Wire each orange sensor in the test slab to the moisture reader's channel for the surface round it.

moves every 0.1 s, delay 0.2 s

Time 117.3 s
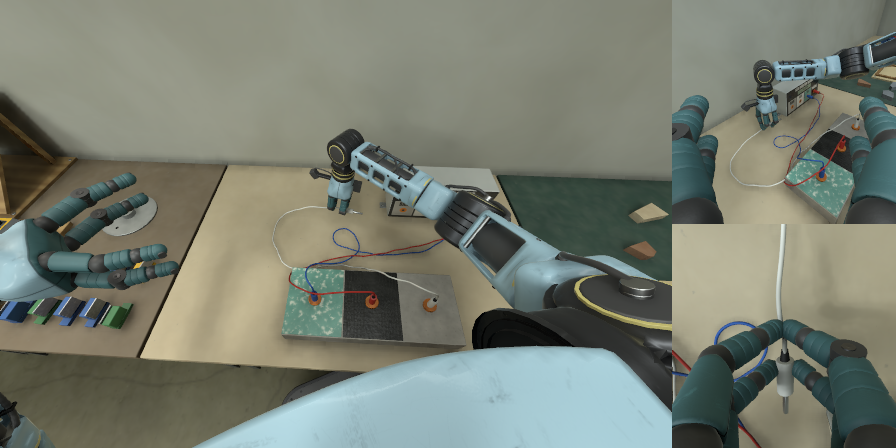C555 R505639367494600502522500598000t519494631i519505632m481513630r481489630e564585312 L441560293578515561561504421112t519566631i519434631m481434631r481566631e417611214

R515465493499476500500
R519468492499476500500
R522470491499477501500
R526475489499477501500
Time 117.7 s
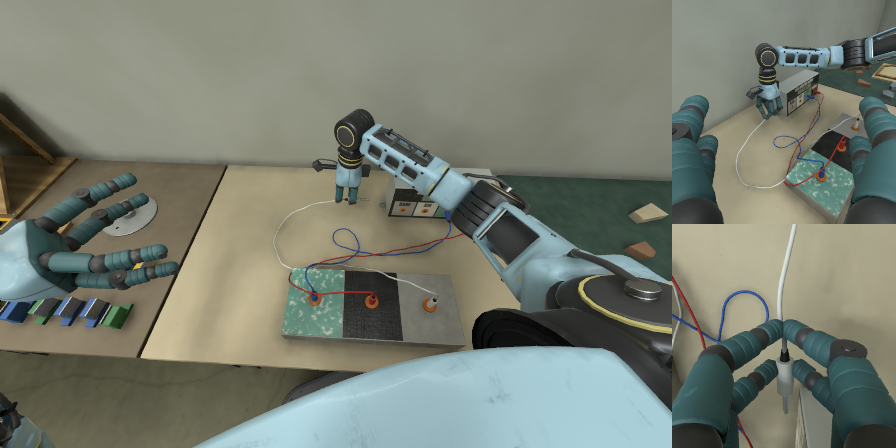C555 R509627365493600500494500600000t519494631i519505632m481513630r481489630e570580314 L441560293578515561561504421112t519566631i519434631m481434631r481566631e417611214

R530480487499477501500
R533486486499477500500
R534490485499477500500
R535494485499476500500
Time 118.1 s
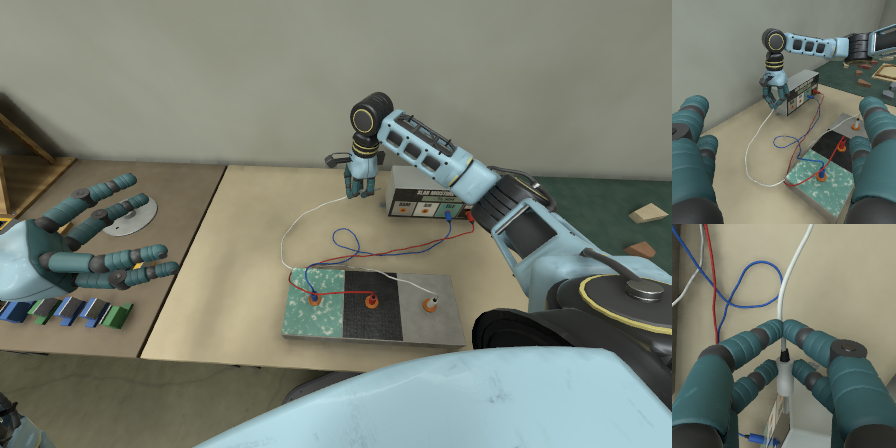C555 R518619361492600498468500595000t519494631i519505632m481513630r481489630e580577312 L441560293578515561561504421112t519566631i519434631m481434631r481566631e417611214

R536497485499476501500
R536500485499477501500
R536503484499477500500
R535506484499477500500
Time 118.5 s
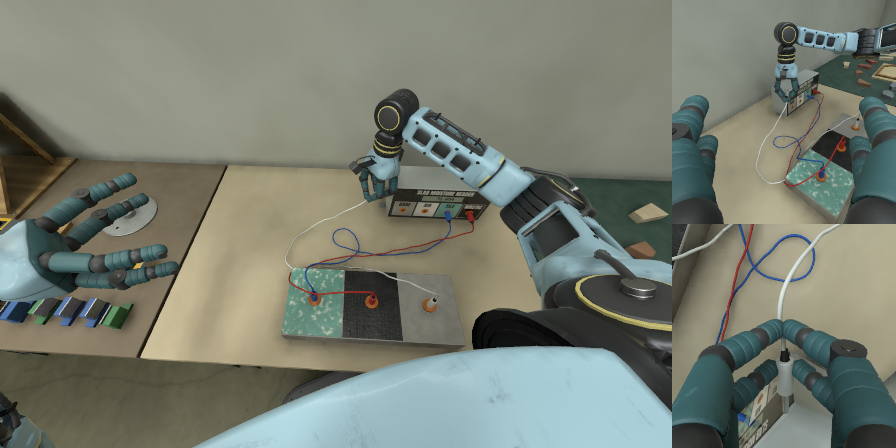C555 R530617357493600495443500582000t519494631i519505632m481513630r481489630e591575307 L441560293578515561561504421112t519566631i519434631m481434631r481566631e417611214

R533509485499477500500
R531514486499477500500
R529519487499477500500
R525525489499477500500
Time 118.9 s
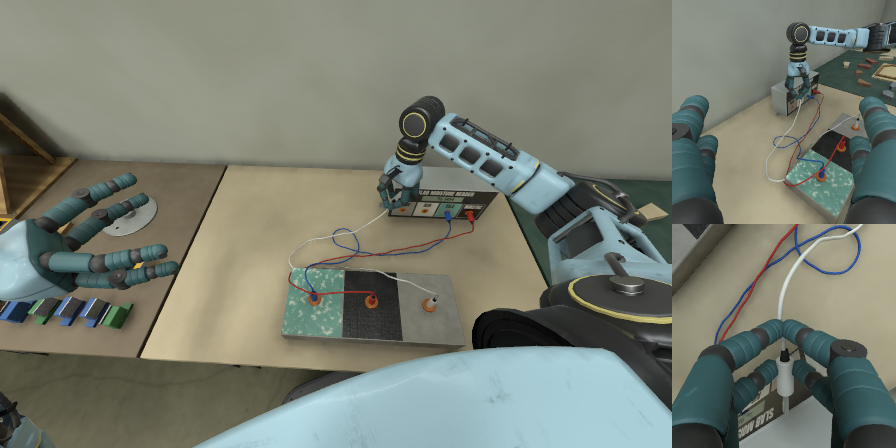C555 R541619352494600493423500563000t519494631i519505632m481513630r481489630e600572302 L441560293578515561561504421112t519566631i519434631m481434631r481566631e417611214

R521529491499476500500
R517532493499476500500
R514534495499477500500
R510535498500477500500
